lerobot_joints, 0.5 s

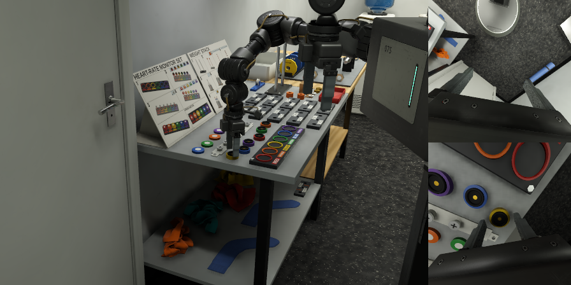R joints 94 55 -122 103 -61 -4 127, 462 -418 31, 0 0 -100, -17 99 0, 60. L joints 155 13 -125 125 -39 42 -157, 371 110 385, 0 0 -100, 0 100 0, 110. Torso joints 746. Base. Camera 696 990 656, -11 -92 -39, -99 11 2
{"right_j1.pos": 93.8, "right_j2.pos": 54.6, "right_j3.pos": -122.2, "right_j4.pos": 102.9, "right_j5.pos": -61.3, "right_j6.pos": -4.0, "right_j7.pos": 126.9, "right_grip.pos": 55, "left_j1.pos": 154.8, "left_j2.pos": 13.0, "left_j3.pos": -124.7, "left_j4.pos": 125.4, "left_j5.pos": -39.2, "left_j6.pos": 42.4, "left_j7.pos": -157.5, "left_grip.pos": 100, "t1.pos": 746.0, "forward.pos": 0.0, "left.pos": 0.0, "turn_left.pos": 0.0}

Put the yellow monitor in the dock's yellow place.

{"right_j1.pos": 92.3, "right_j2.pos": 54.2, "right_j3.pos": -122.2, "right_j4.pos": 102.1, "right_j5.pos": -60.0, "right_j6.pos": -4.7, "right_j7.pos": 126.4, "right_grip.pos": 55, "left_j1.pos": 154.8, "left_j2.pos": 13.0, "left_j3.pos": -124.7, "left_j4.pos": 125.4, "left_j5.pos": -39.2, "left_j6.pos": 42.4, "left_j7.pos": -157.5, "left_grip.pos": 100, "t1.pos": 746.1, "forward.pos": -0.1, "left.pos": 0.0, "turn_left.pos": 0.0}
